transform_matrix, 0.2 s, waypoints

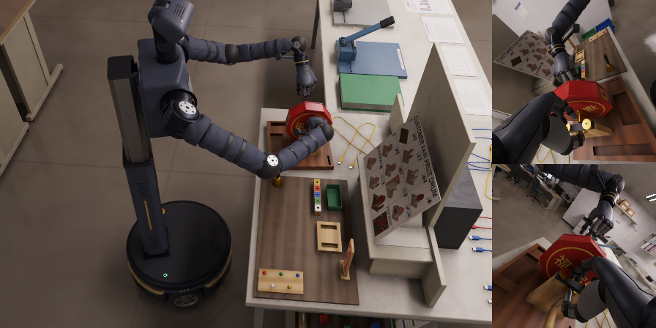R 612 -24 159, 5 29 -96, 16 94 29, 46, tips 15 14 125, 24 74 125, 6 76 125, -10 40 66, -21 39 59. L 612 155 225, -1 0 -100, -19 98 0, 17, tips 15 -24 124, 15 -69 125, 6 -44 74, -10 -40 65, -21 -39 59. Base. Camera 45 -1425 1535, 14 67 -73, 98 -18 2
right matrix: -0.987 0.156 0.047 0.612 0.163 0.944 0.288 -0.024 0.000 0.292 -0.957 0.159; gripper: 0.046; thumb: 0.015 0.014 0.125; index: 0.024 0.074 0.125; middle: 0.006 0.076 0.125; ring: -0.010 0.040 0.066; little: -0.021 0.039 0.059
left matrix: -0.983 -0.186 -0.005 0.612 -0.186 0.983 0.000 0.155 0.005 0.001 -1.000 0.225; gripper: 0.017; thumb: 0.015 -0.024 0.124; index: 0.015 -0.069 0.125; middle: 0.006 -0.044 0.074; ring: -0.010 -0.040 0.065; little: -0.021 -0.039 0.059
base: 0.000 0.000 0.000

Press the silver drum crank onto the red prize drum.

right matrix: -0.987 0.156 0.047 0.612 0.163 0.944 0.288 -0.024 0.001 0.292 -0.956 0.159; gripper: 0.024; thumb: 0.019 0.055 0.111; index: 0.022 0.058 0.121; middle: 0.005 0.058 0.119; ring: -0.010 0.040 0.063; little: -0.021 0.039 0.057
left index: 0.015 -0.068 0.125; little: -0.021 -0.038 0.058
